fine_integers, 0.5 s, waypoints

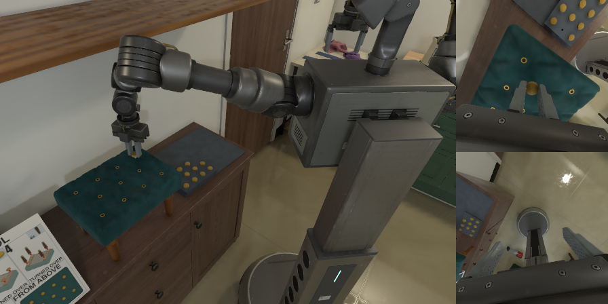R 381 -70 581, 0 0 -100, 0 -100 0, 110. L 188 699 278, 0 0 -100, -41 -91 0, 22. Base. Camera -652 525 970, 76 -14 -64, -14 -99 6
38066,-6958,58101,-31411,10,15,11000,18823,69902,27810,30686,-6621,30,2176,0,0,0

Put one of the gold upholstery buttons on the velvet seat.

38059,-6960,58103,-31414,10,17,11000,8589,84622,27661,30712,-6487,30,2,2,1,-3
